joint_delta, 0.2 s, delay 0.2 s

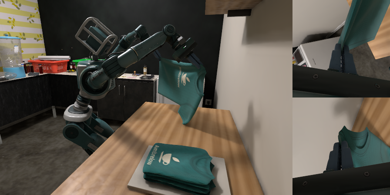R joints 134 62 -104 81 -105 83 -80, 560 -484 1135, 66 -31 -68, -75 -20 -63, 4. L joints 139 -14 -96 62 -80 97 -5, 456 -113 1141, 62 16 -77, -75 -19 -64, 4. Torso joints 246. Base. Camera 196 -1256 1223, 14 95 -29, 99 -15 0

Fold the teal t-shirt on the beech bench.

R528516506529471537552497 L505513504498477472446497 B500500500
